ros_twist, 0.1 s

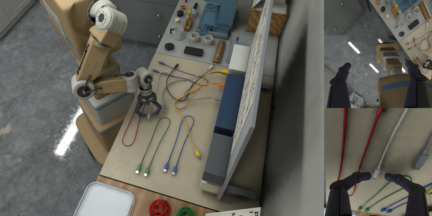R 59 -423 12, -13 -25 -96, 90 -44 0, 27, tips 0 -22 130, 0 22 130. L 358 198 556, 0 0 -100, 0 -100 0, 126, tips 0 75 146, 0 -74 147. Base. Camera -298 -1099 1177, 31 48 -82, 82 -57 -3

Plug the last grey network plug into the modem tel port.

right_twist: {linear: {x: -0.004, y: 0.003, z: 0.075}, angular: {x: 0.00, y: 0.00, z: 0.00}}
right_gripper: {position: 0.028}
right_thumb: {thumb_x: 0.000, thumb_y: 0.000, thumb_z: 0.000}
right_index: {index_x: 0.000, index_y: 0.000, index_z: 0.000}
left_twist: {linear: {x: 0.000, y: 0.000, z: 0.000}, angular: {x: 0.00, y: 0.00, z: 0.00}}
left_gripper: {position: 0.126}
left_thumb: {thumb_x: 0.000, thumb_y: 0.000, thumb_z: 0.000}
left_index: {index_x: 0.000, index_y: 0.000, index_z: 0.000}
cmd_vel: {linear: {x: 0.000, y: 0.000}, angular: {z: 0.00}}
